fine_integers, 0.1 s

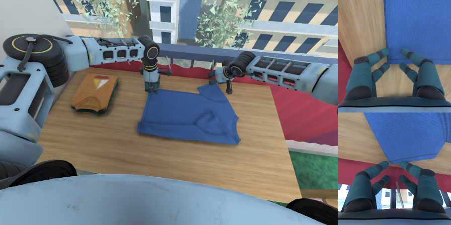R 642 -159 40, 48 15 -87, -30 96 0, 22, tips 18 -19 131, 19 18 131, -19 18 131, -19 -19 131. L 551 149 29, 0 0 -100, -100 -1 0, 22, tips 18 19 131, 19 -19 131, -19 -19 131, -19 19 131. Base. Head 8 60. Camera 121 9 561, 49 7 -87, 14 -99 0
64182,-15924,4020,-3903,25914,1096,2162,1825,-1935,13139,1857,1848,13102,-1857,1845,13116,-1857,-1889,13096,55118,14902,2924,22252,-22119,-34,2197,1841,1920,13091,1857,-1897,13098,-1857,-1881,13118,-1857,1887,13095,0,0,0,1411,10484

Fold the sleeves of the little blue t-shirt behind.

64309,-15943,3352,-3891,25905,1092,2154,1827,-1937,13143,1857,1883,13112,-1857,1879,13125,-1857,-1923,13105,55135,14869,2367,22246,-22129,-27,2195,1842,1879,13157,1857,-1932,13108,-1857,-1917,13127,-1857,1938,13107,-19,-2,0,1414,10483
